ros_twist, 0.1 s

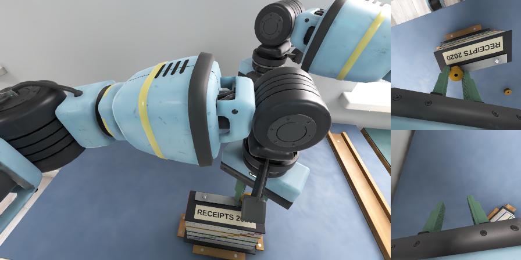R 616 -155 923, 0 2 -100, -81 -59 -1, 45. L 384 -99 898, 0 -1 -100, 62 79 -1, 26. Base. Head 0 44. Camera 221 -1 1232, 72 0 -69, 0 -100 0

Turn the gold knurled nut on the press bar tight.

right_twist: {linear: {x: 0.000, y: 0.000, z: 0.000}, angular: {x: 0.00, y: 0.00, z: 0.00}}
right_gripper: {position: 0.045}
left_twist: {linear: {x: -0.003, y: -0.004, z: 0.000}, angular: {x: -0.02, y: 0.00, z: -2.22}}
left_gripper: {position: 0.020}
cmd_vel: {linear: {x: 0.000, y: 0.000}, angular: {z: 0.00}}
head: {pan: 0.00, tilt: 0.00}
